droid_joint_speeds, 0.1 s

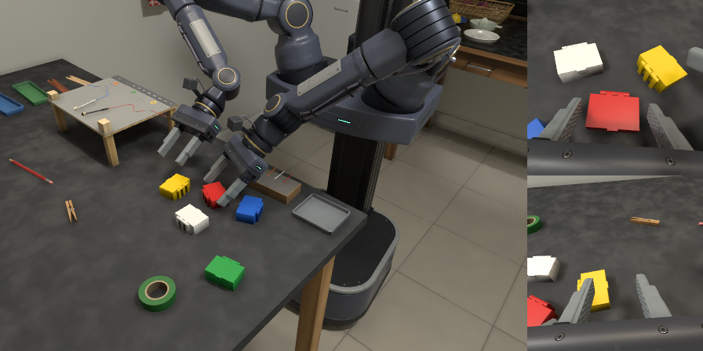R joints 34 61 41 118 19 -61 117, 581 -185 69, 87 -4 -50, -5 -100 0, 50. L joints 1 67 28 98 41 -32 99, 579 -57 29, 62 -36 -70, -50 -86 0, 78. Torso joints 497. Camera 1122 426 603, -67 -44 -59, -57 82 2

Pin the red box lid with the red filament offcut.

[0.00, 0.00, 0.00, 0.00, 0.00, 0.00, 0.00, 0.55, 0.01, 0.02, 0.00, -0.02, -0.02, 0.00, 0.00, 0.29, 0.000]
